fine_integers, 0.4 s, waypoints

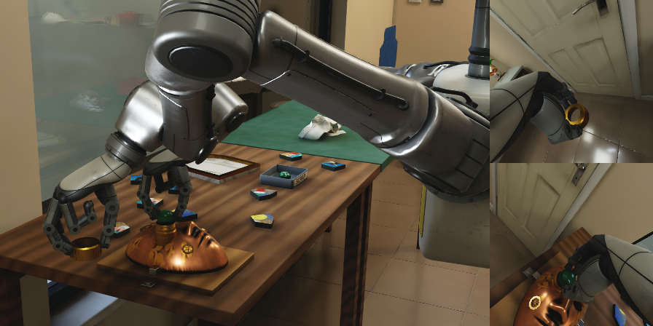R 615 29 923, 0 0 -100, 98 19 0, 28, tips 15 27 134, 26 72 135, 6 71 135, -11 47 60. L 614 305 969, 0 0 -100, -77 -64 0, 40, tips 14 -22 134, 26 -78 135, 7 -78 135, -11 -46 60. Base. Camera 46 1139 1389, 33 -90 -28, -94 -35 2
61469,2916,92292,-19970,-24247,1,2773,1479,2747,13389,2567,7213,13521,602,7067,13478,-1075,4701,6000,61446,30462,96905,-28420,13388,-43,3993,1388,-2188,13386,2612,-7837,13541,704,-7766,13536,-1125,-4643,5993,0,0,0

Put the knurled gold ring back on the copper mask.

61409,3026,91533,-19986,-24271,-38,1288,1279,4049,13089,2467,6543,13354,677,6440,13309,-1074,4709,6002,61442,30420,96974,-28409,13356,78,2497,1988,-6088,12086,2304,-5815,13021,683,-6025,12921,-1121,-4556,6056,-3,-9,0
